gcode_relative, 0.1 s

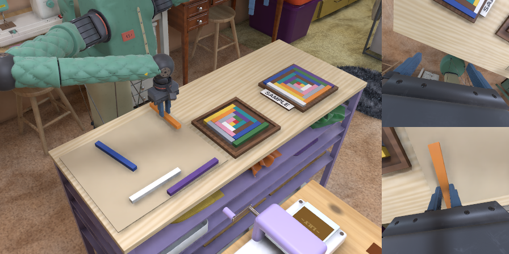R 606 -286 66, 0 0 -100, -18 -98 0, 19. L 630 302 291, 0 0 -100, 0 -100 0, 110. Camera 1384 -1063 983, -47 57 -67, 77 64 0

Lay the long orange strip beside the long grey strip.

T1 G91 G1 X9.5 Y2.7 Z2.9 A0.0 B0.0 C0.0 S17.2
T2 G91 G1 X-0.2 Y-0.3 Z0.2
